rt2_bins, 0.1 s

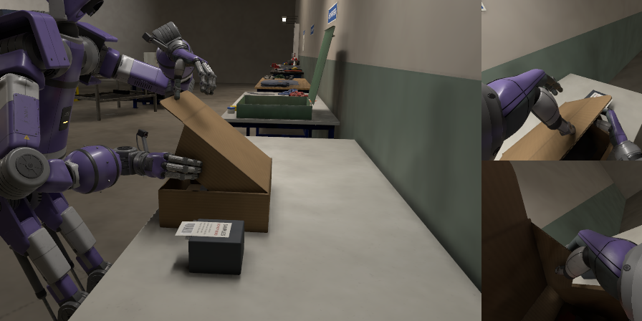R 482 -185 972, 98 16 -14, 19 -95 24, 0, tips 15 39 124, 20 53 125, 4 50 125, -12 50 120. L 444 -70 1146, 6 -41 -91, -88 41 -24, 80, tips 15 0 124, 21 -94 125, 4 -95 125, -13 -95 122. Base. Camera 685 -1187 1251, -9 96 -25, 100 9 1

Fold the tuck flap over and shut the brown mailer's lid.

0 128 128 128 128 128 128 255 128 128 128 128 128 128 128 128 128 128 128 128 127 125 126 126 128 128 42 128 128 128 128 128 128 128 128 128 128 128 128 128 128 128
